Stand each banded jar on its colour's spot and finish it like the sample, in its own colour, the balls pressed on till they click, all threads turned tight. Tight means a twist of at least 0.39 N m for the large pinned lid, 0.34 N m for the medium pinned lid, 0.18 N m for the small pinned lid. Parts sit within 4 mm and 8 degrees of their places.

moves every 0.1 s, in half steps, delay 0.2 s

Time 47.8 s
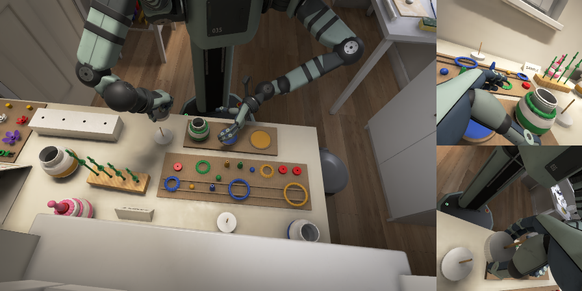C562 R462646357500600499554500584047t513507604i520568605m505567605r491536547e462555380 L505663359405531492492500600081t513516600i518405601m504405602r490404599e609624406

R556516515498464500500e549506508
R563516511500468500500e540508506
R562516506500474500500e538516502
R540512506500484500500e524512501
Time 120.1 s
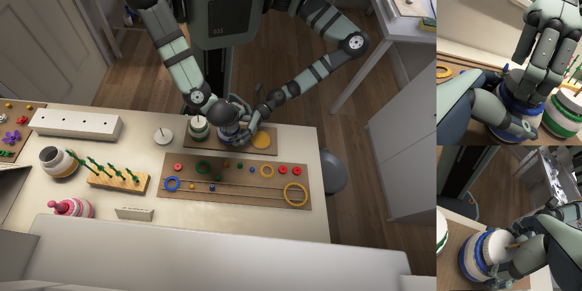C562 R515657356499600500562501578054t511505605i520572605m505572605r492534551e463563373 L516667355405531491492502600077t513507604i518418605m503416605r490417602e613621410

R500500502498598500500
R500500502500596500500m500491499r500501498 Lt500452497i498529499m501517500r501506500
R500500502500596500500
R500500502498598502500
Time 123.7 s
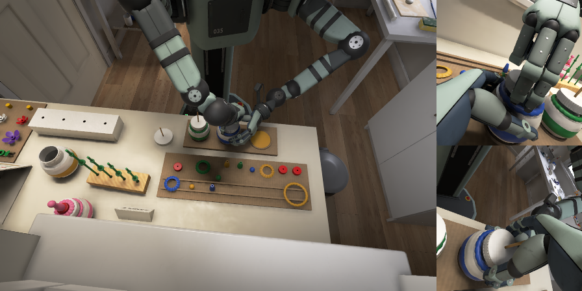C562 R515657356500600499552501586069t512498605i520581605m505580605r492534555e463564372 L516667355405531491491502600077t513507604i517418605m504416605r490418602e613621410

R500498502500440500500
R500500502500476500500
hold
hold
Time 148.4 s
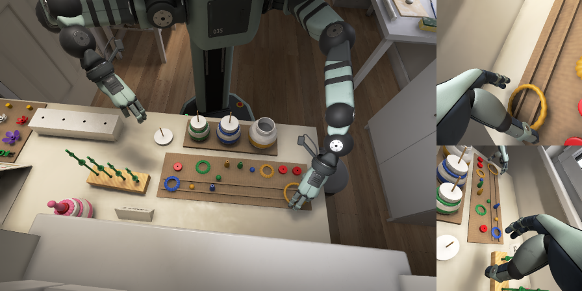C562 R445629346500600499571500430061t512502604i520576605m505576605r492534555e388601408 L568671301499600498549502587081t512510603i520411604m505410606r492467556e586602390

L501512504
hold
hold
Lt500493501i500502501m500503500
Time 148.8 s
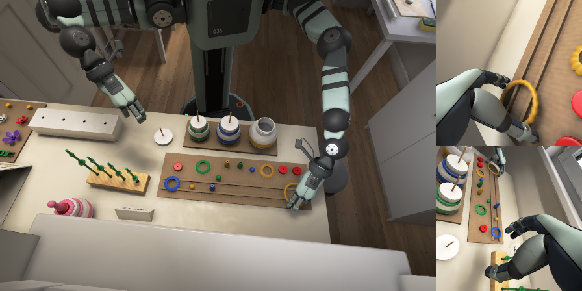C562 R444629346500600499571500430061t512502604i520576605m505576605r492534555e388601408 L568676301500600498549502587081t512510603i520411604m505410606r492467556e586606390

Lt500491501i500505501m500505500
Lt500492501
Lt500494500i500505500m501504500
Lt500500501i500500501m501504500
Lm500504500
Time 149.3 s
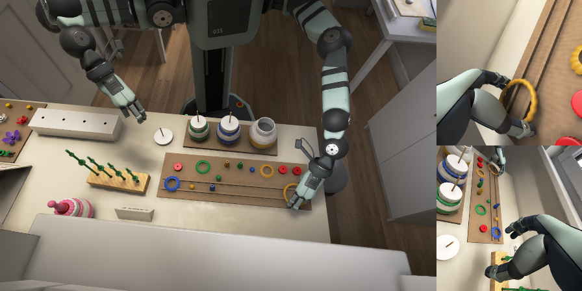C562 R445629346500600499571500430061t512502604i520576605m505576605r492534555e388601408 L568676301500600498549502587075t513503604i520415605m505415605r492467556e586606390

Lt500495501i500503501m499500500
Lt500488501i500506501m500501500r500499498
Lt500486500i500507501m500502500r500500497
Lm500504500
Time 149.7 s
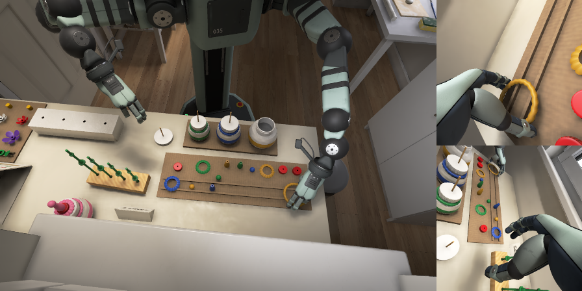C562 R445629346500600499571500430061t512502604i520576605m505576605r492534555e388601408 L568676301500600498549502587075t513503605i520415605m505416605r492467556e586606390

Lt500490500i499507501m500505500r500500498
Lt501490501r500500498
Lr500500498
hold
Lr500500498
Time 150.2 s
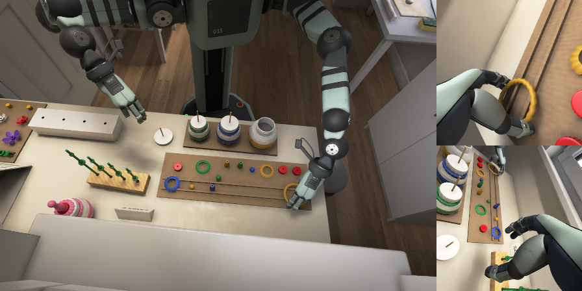C562 R445629346500600499571500430061t512502604i520576605m505576605r492534555e388601408 L568676301500600498549502587073t512501604i520416605m505416605r492466552e586606390

hold
hold
Lr500499498
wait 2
L501496504
Lr500499499
L502494502
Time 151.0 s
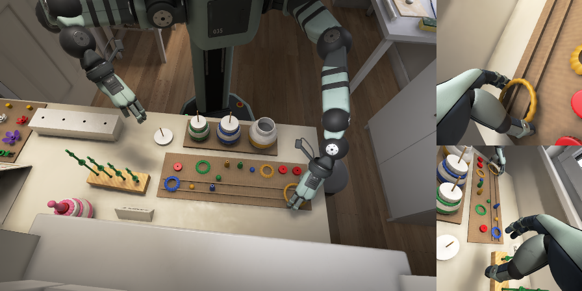C562 R445629346500600499571500430061t512502604i520576605m505576605r492534555e388601408 L568676301500600498549502587073t513502605i520416605m505416605r492465548e586606390

L502490502
L501484504
L501476506
L496462520500502500500
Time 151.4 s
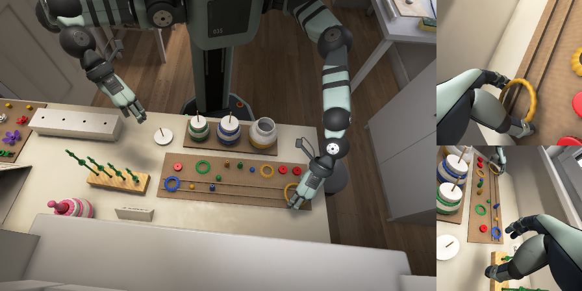C562 R445629346500600499571500430061t512502604i520576605m505576605r492534555e388601408 L568675301500600498549502587073t513502605i520416605m505416605r492464547e586605390

L486450536500504500500
L480442555500506502500e552450532
L473442568500508502500
L469446573500510500500
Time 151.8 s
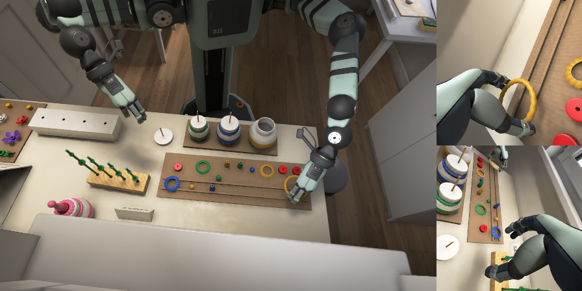C562 R445629346500600500571500430061t512502604i520576605m505576605r492534555e388601408 L566666306500600498551502586073t513502605i520416605m505416605r492464547e591597393

L467450577502510500500
L466454579502510500500
L468458581500510500500
L467464583500510500500e529476535
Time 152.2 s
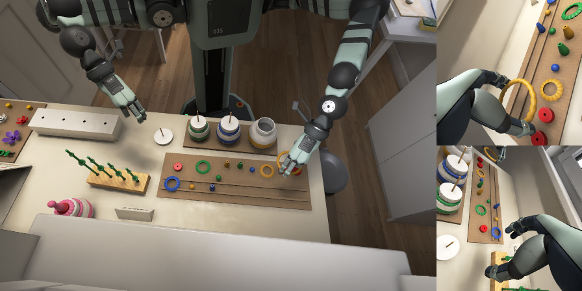C562 R445629346500600499571500430061t512502604i520576605m505576605r492534555e388601408 L559654322499600498557502582073t513502605i520416605m505416605r492464547e602586402

L465470582502510500500e526482532
L465480582502510500500
L466490581502510500500
L473500568
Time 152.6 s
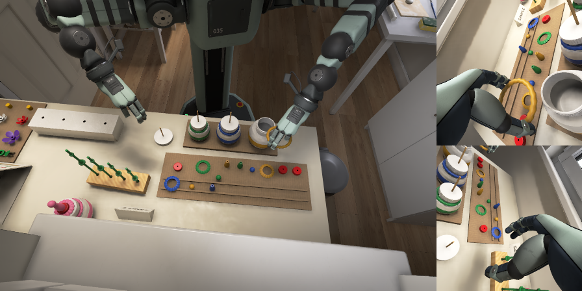C562 R445629346500600499571500430061t512502604i520576605m505576605r492534555e388601408 L551647340499600498563502578073t513502605i520416605m505416605r492464547e609580411

L481506549500504500500
L490506526
hold
hold
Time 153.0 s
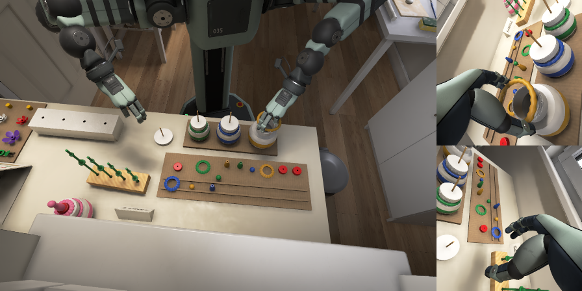C562 R445629346500600499571500430061t512502604i520576605m505576605r492534555e388601408 L545647353500600498566502575073t513502605i520416605m505416605r492464547e612577415

hold
hold
hold
L498512500499500496500
L494526499498498491500
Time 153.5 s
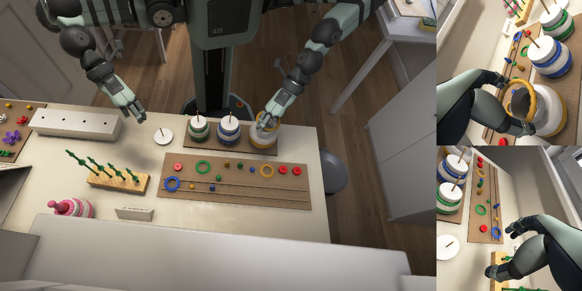C562 R445629346500600499571500430061t512502604i520576605m505576605r492534555e388601408 L545648353499600498566502575073t513502605i520416605m505416605r492464547e612577415

L496532499
L500532502
L503528503
L501522504t500492501i499505501m501503501r500499500
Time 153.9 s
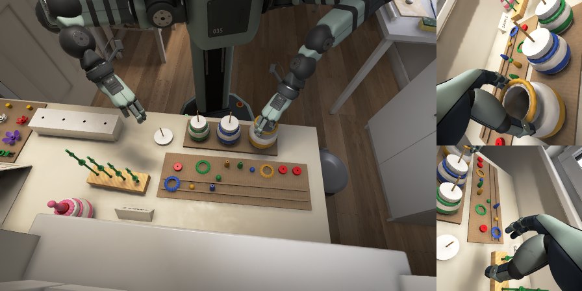C562 R444629346500600499571500430061t512502604i520576605m505576605r492534555e388601408 L544654353504600498566499575073t513502605i520416605m505416605r492464547e610578412

L502512502t500497500i500502500m500501500r500499500e503516495
Lt500501500i500499500m500499500r500501500
L502498502r500501500
Lt500501500i500499500m500499500
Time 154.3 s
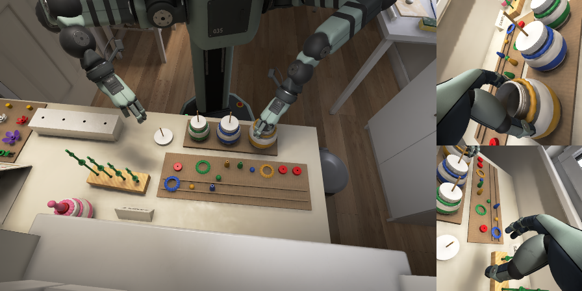C562 R445629346500600499571500430061t512502604i520576605m505576605r492534555e388601408 L544658353503600497566500576074t513502604i520416605m505416605r492464547e610581411

Li500499500m500499500
Lt500503500i500497500m500497500
Li500497500m500496500
Lt500504500m500497500r500501502
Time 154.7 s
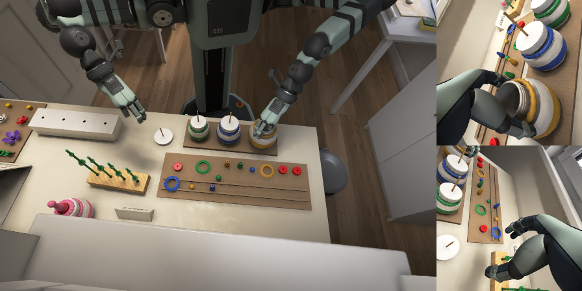C562 R445629346500600499571500430061t512502604i520576605m505576605r492534555e388601408 L544658353503600497566500575077t512504604i520414605m505415605r492465547e610582411

Li500501501m500499500r500501504
Lm500501500r500500505
Lr500501505
Lr500501504
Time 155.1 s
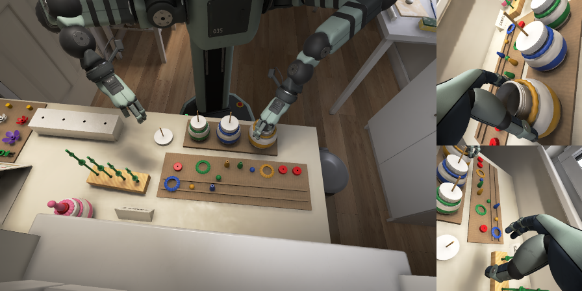C562 R445629346500600499571500430061t512502604i520576605m505576605r492534555e388601408 L544658353503600497566500575081t512508604i520413605m505411605r492466550e610582411

hold
Lr500500502
R503502503500498500500t500499500i500501500m500501500 L502494502
R508518508500490500500t500496500i500505500m500505500 L502470502
R513534513500480500500t500492500i500508500m500508500 L507442504
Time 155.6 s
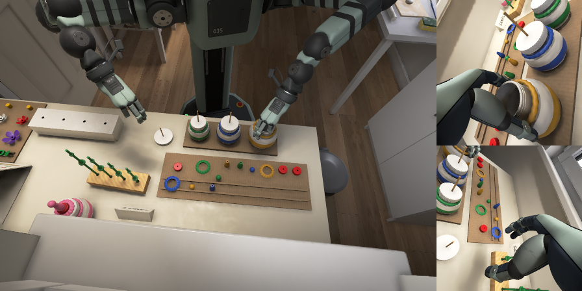C562 R445629346500600499571500430061t512502604i520576605m505576605r492534555e388601408 L544658353503600497566500575081t512508604i520413605m505412605r492467555e610582411

R515540516500470498500t500490499i499508500m500510500 L531434517500494500500
R515544516498466500500t501492499i500508499m500508500 L557436531500490500500
R517544514498464500500 L575448541500486502500
R517544516500464500500 L584462545502484502500
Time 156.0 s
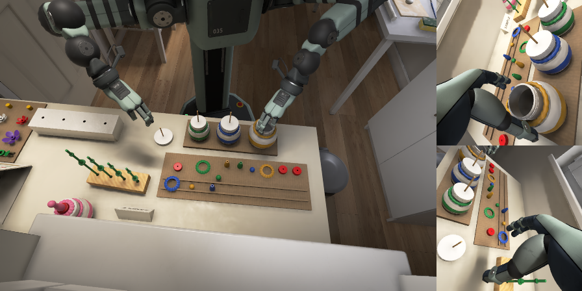C562 R447636348500600500581500441076t512495604i520583605m505584605r492534555e388604408 L547648354503600497564500577081t512508604i520413605m505412605r492466555e612576416

R515542514500464500500t500499500i500501500 L586472546502484500500e548516580
R515544514498464500500 L586474546502482500500
R515544516498466500500 L588476546500482500500
R513542515500466500500 L588478548500484500500
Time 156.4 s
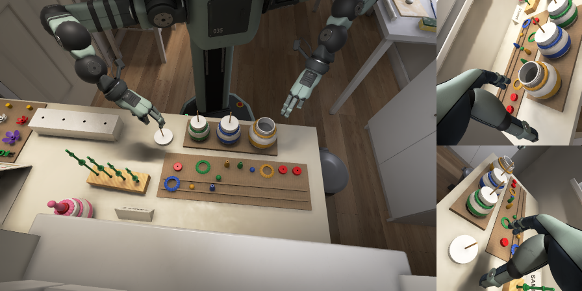C562 R450646351500600500594500466080t513491603i520588604m505588605r492534555e388605407 L565638363502600498555501584081t512508604i520413605m505412605r492466556e623576434

R513542513500472500500e508486481 L588480548502484502500
R514536511500480500500 L588484548502482502500
R507522508 L588484546500482500500
R501504504498498500500 L588484546500484500500
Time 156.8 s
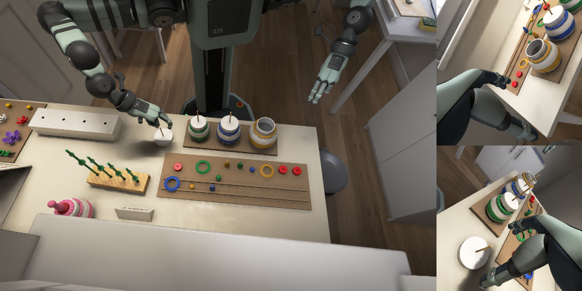C562 R454656353500600499600500490080t513490603i520588605m505588605r492534555e389603405 L584633374501600498543501590081t512508604i520413605m505412605r492466556e631584454

L588486546502484500500
L582486545502484500500
L568490536
L550492525500496498500
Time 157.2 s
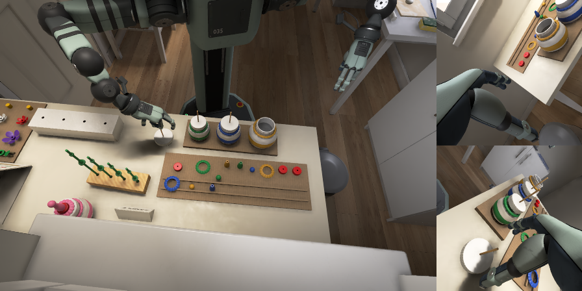C562 R455659354500600499600500495080t513490603i520588605m505588605r492534555e389603404 L604630384500600498531502595081t512508604i520413605m505412605r492466556e633596468

L526494514
hold
L500498502
hold
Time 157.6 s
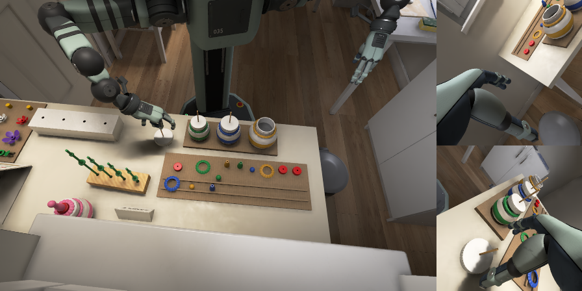C562 R455659354500600499600500495080t513490603i520588605m505588605r492534555e389603404 L615629390500600498527502596081t512508604i520413605m505412605r492466556e633602472

hold
hold
L500500500
R502500502
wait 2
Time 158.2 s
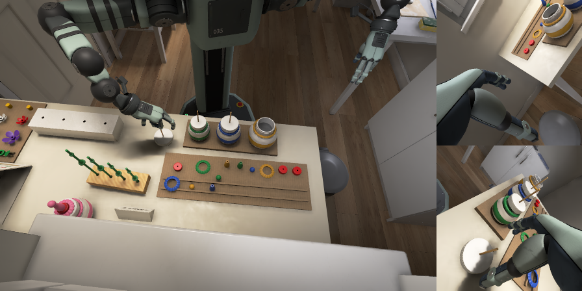C562 R455659354500600499600500495080t513490603i520588605m505588605r492534555e389603404 L615629390500600499527501596081t512508604i520413605m505412605r492466556e633601472

hold
R500520500
R502542500
R500554500
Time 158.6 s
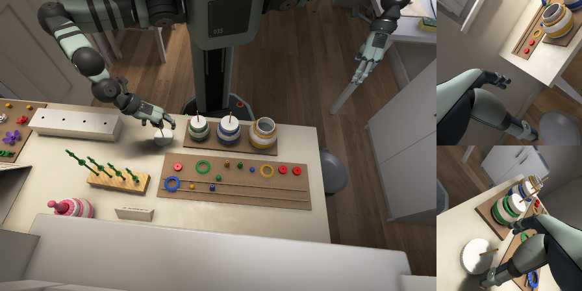C562 R455659354500600499600500495080t513490603i520588605m505588605r492534555e389603404 L615629390500600499527501596081t512508604i520413605m505412605r492466556e633601472

R500558502
R500554502
R500546502
R500534502
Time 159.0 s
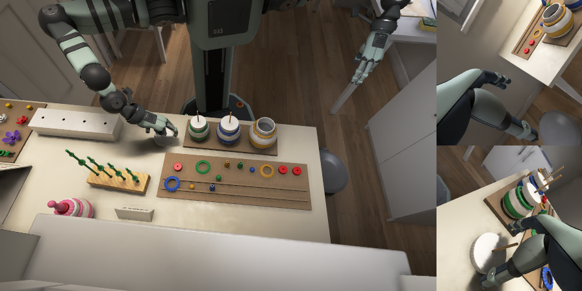C562 R455672354500600499600500495080t513490603i520588605m505588605r492534555e390603403 L615629390500600499527501596081t512508604i520413605m505412605r492466556e633601472

R497522503
R498510502
hold
hold
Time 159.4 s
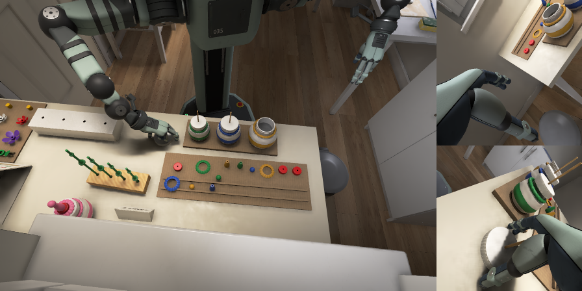C562 R455679354500600499600500495080t513490603i520588605m505588605r492534555e391603401 L615629390500600499527501596081t512508604i520413605m505412605r492466556e633601472

Rt500505501i500497501m500498500
Rt500509501i500494501m500495500
Rm500495500
Rt500505500i500496500m500495500
Rt500505500i500497500m500495500
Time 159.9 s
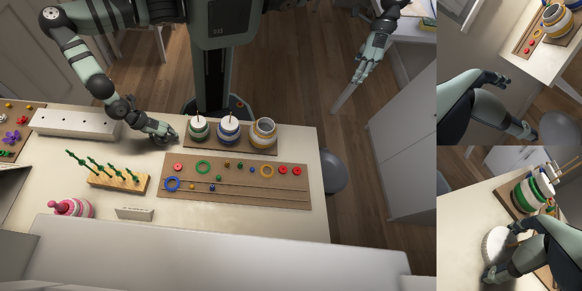C562 R455679354500600499600500495075t513496605i520584606m505585605r492534555e391603401 L615629390500600499527501596081t512508604i520413605m505412605r492466556e633601472

Rt500505500i500496500m500495500
Rt500505500i500496500m500495500
Rt500501500i500501500m500495500
Rt500504500i500499500m500498500
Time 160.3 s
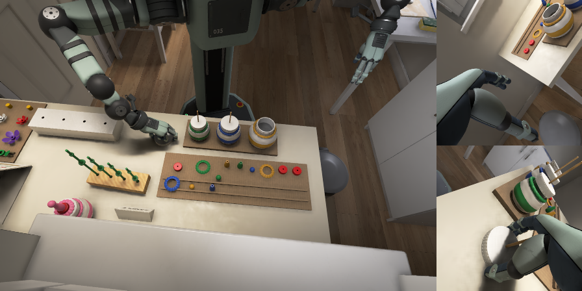C562 R455679354500600499600500495065t513502604i520580606m505580605r492534555e391603401 L615629390500600499527501596081t512508604i520413605m505412605r492466556e633601472

Rt500512500i500496500m500496500r500500498
Rt500519500i499492501m500493500
Rt500519500i499492501m500491500r500500497
Rt501519499i499491501m500490500
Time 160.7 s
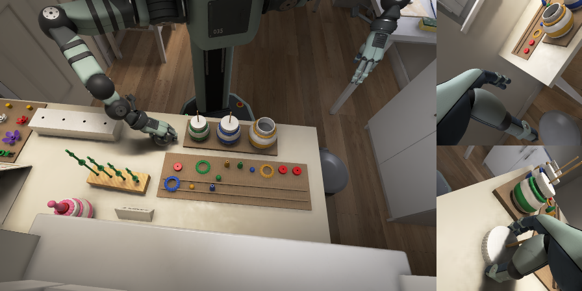C562 R455679354500600499600500495063t513503604i520579605m505579605r492534554e391603401 L615629390500600499527501596081t512508604i520413605m505412605r492466556e633601472

Ri499490500m500489499r500500498
Rr500500498
Rr500500498
hold
Rt501519499r500500498
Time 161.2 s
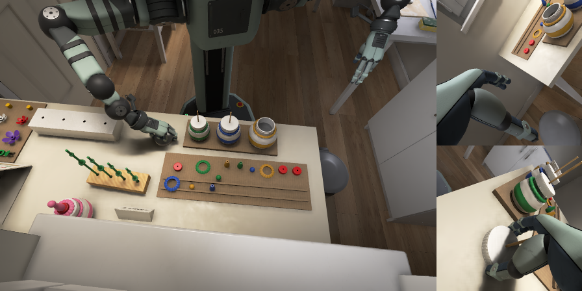C562 R455679354500600499600500495062t513504605i520579605m505578605r492534551e391603401 L615629390500600499527501596081t512508604i520413605m505412605r492466556e633601472

Lt500503499i499496498m500499499r500500501
Lt500511495i499488494m500492496r499499513
Rr500501498 Lt499517490i498482489m499486492r498479536
Lt499518488i498481487m498484491r497447539
Lt499513489m498485490r499425518
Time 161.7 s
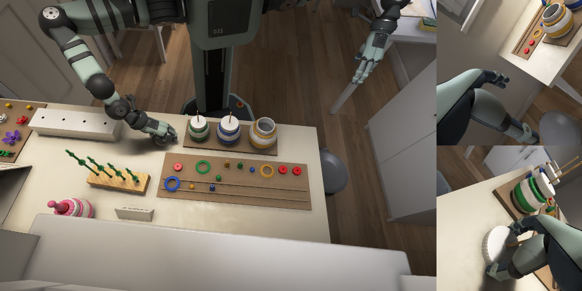C562 R455679354500600499600500495062t513504605i520578605m505578605r492534549e391603401 L615629390500600499527501596081t512514602i519406602m505408603r491467563e633601472

Lt501507493m499489492
Ri500491501r499501500
Lt501502499r500490494
R502494500500498500500 L496500499t500499502i500503503m500502502r500501501
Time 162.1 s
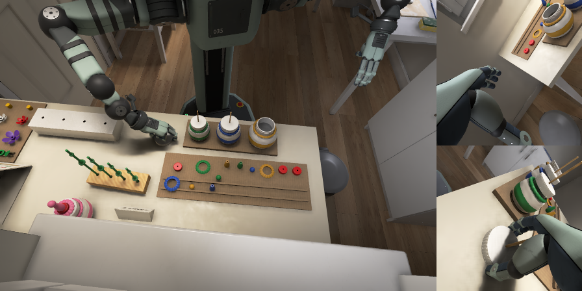C562 R455679354500600499600500495062t513504605i520578605m505578605r492535547e391603401 L615629390500600499527501596081t512530590i518390590m503391592r490394592e633601472

R509472496 L484508490503498507500t500499501i500502501m500501500
R517446487500496500500 L470518479505496515500t500496503i500504502m500501501
R533432479500484500500e522460464 L463522471505494524500t500498501i500502501m500502502
R550430470500472500500e542442442 L463524471506492530500t500499500i500502501m500500501
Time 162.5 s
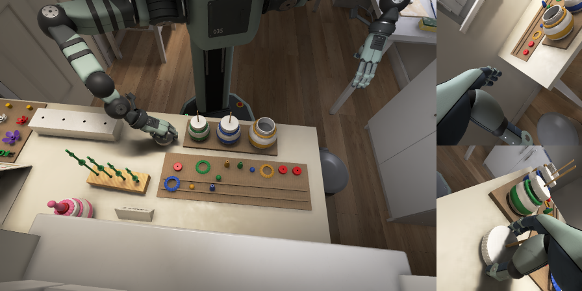C562 R457675353500600499600500496062t513504605i520579605m505578605r491536547e391602400 L613630388497600500526501597081t512530591i518392592m503391592r490393591e633601471

R560432470500466500500 L463526471507490532500t500498501i500503502m500501500
R564434471500464500500 L463526471507490534500t500500501i500500501m500502501
R569440474500464500500 L463524473505492534500t500499501i500500501m500502501
R575444478500464500500 L463524473503492533500t500501500i500499500m500500501
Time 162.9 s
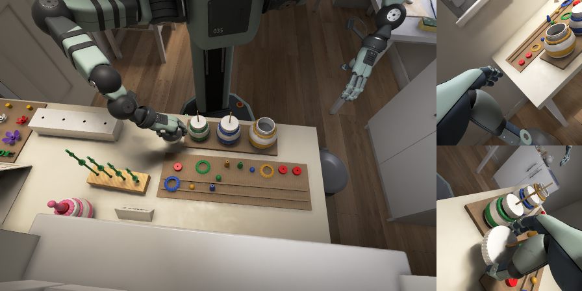C562 R468659347500600499598500518062t513504605i520579605m505578605r491536547e399591390 L604636381474597505519500598081t513528592i518395593m503392593r490393591e634598468

R578450482500464500500 L463524473503490533500m500500501
R581456485500464500500 L463526473505490534500i500500499
R587462488498464500500 L461526473503490533500
R588468493498464500500 L461526473503490533500
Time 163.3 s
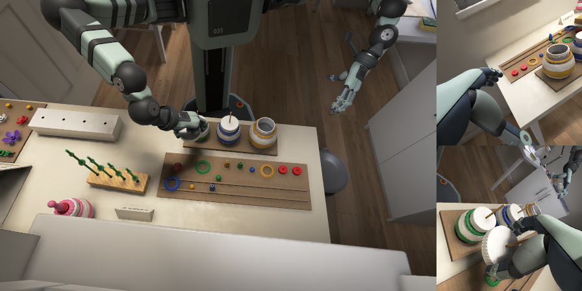C562 R485648342500600500590500544062t513504605i520579605m505578605r491536547e417579377 L595641374450586506512501599081t513528592i518394594m503393594r490393591e634598465

R590474500500464500500 L461524473501490533500
R591480504500464500500 L461526473500490535500
R592490510500464500500 L461526473500490535500
R591496514498464500500 L461526475501490533500
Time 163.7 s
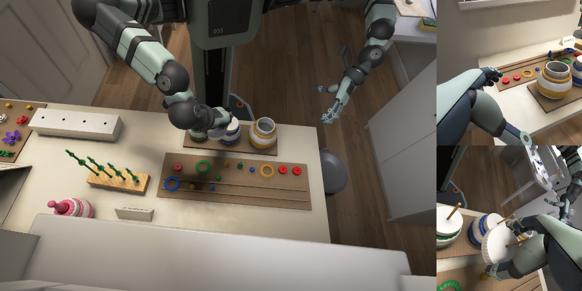C562 R506641341500600500574500568062t513504605i520579605m505578605r491536547e439572370 L586647367429571503505501600081t513528592i518394593m503393594r490393591e634599460

R588502519498464500500 L459526474499490533500e500524463
R587508525500466500500 L459526472499490534500
R583518533500466500500 L461526473499490534500
R578524538498468500500 L459524472497490532500
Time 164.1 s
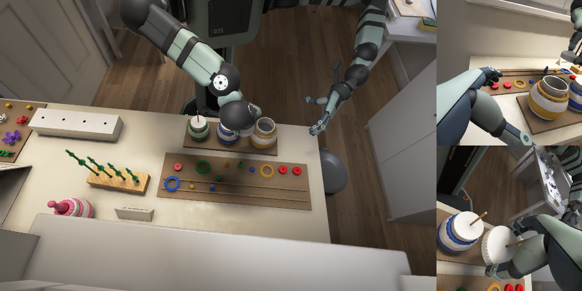C562 R526641344500600499552501585062t513504605i520579605m505578605r491536547e463572368 L577653361413550498498501600081t513528592i518394593m503393594r490393591e634602453

R564524537498480500500 L461522475497494522500
R546520531500492500500 L464518478498496510500
R522512519 L476510489499498504500
R505502507500500498500 L490502498
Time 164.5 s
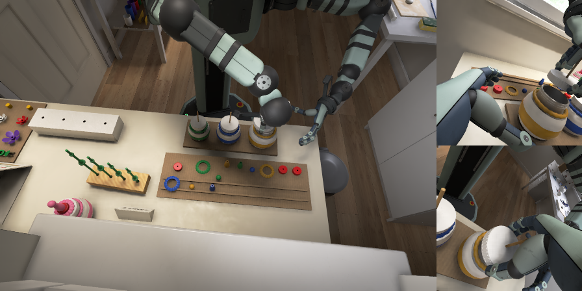C562 R543646351499600499535501594062t513504605i520579605m505578605r491536547e482576370 L568658355405532493493501600081t513528592i518394593m503393594r490393591e633609442

hold
hold
hold
hold
R496500501
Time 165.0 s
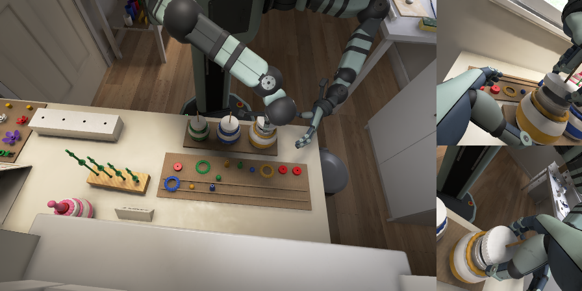C562 R545647353500600499534501594062t513504605i520579605m505578605r491536547e484577370 L566659353405531492492501600081t513528592i518394593m503393594r490393591e632610439

R494500501
hold
hold
hold
R498510502
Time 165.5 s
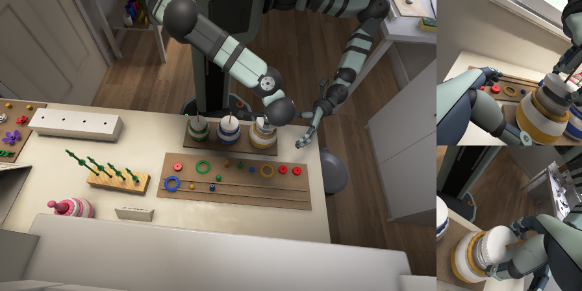C562 R544648353500600499534501594062t513504605i520579605m505578605r491536547e484577370 L566659353405531492492501600081t513528592i518394593m503393594r490393591e632610439

R498522502500500498500
R498526502
R498520502
R497512503
